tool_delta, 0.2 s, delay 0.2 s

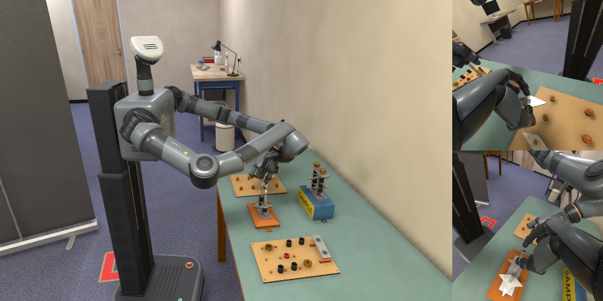R 156 579 1033, -32 94 -13, -17 8 98, 13, tips 16 26 123, 25 67 125, 6 44 69, -13 41 61. L 137 661 1194, -24 94 23, 54 -7 84, 11, tips 17 -27 108, 25 -64 110, 6 -44 65, -13 -42 57. Base. Camera 754, 0 40 91, 100 0 0

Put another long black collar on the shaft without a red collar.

R484423498491499528501i500500500m500500505r500499505 L489479464511501467489t500496498i499505498m500499499r500501501 B500500500
